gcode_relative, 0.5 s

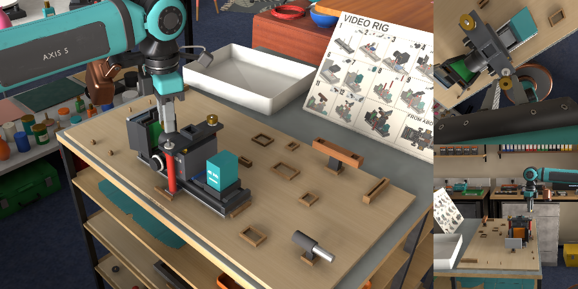R 466 -190 201, 1 1 -100, -62 -78 -1, 24. Base. Camera -151 -637 665, 73 39 -57, 47 -88 -1

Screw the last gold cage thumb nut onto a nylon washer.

G91 G1 X0.4 Y0.1 Z-24.4 A-0.2 B0.2 C0.0 S0.2
